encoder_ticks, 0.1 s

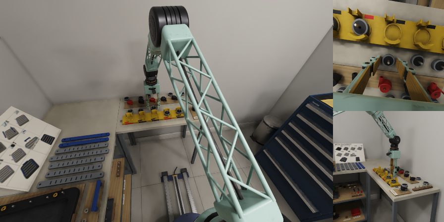R joints -10 57 80 0 43 10, 939 159 33, 0 0 -100, 0 100 0, 61. Torso joints 145. Base. Camera 62 196 780, 72 -13 -68, -17 -99 0
1935,2700,2957,2048,2535,2161,61,145,0,0,2048

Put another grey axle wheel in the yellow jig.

1935,2700,2957,2048,2535,2161,21,145,0,0,2048
